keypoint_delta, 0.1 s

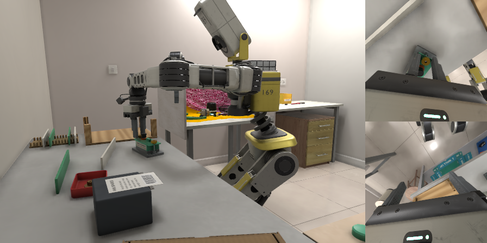R -32 108 1295, 0 100 0, 1 0 -100, 110. L -178 216 993, 0 100 0, 61 0 79, 29. Base. Camera 1022, 0 17 99, 100 2 0

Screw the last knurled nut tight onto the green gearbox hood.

R500500500 L499500498480500505520500496 B500500500
